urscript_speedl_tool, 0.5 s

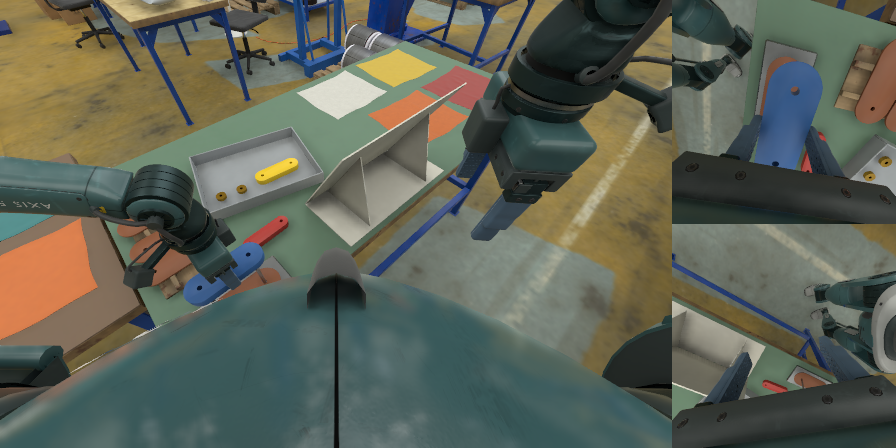R 169 235 204, 0 100 1, -9 1 -100, 88. L -208 441 202, 0 100 0, -68 0 74, 55. Base. Head 0 55. Camera 1421, 0 82 57, 100 0 0

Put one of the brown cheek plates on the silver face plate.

speedl(in_tool([0.000, 0.000, 0.000, 0.00, 0.00, 0.00]), a=5) # right
rq_move(51) # right
speedl(in_tool([0.001, -0.014, 0.014, 0.00, 0.00, 0.00]), a=5) # left
rq_move(150) # left
set_base([0.000, 0.000, 0.000])
set_head([0.00, 0.00])
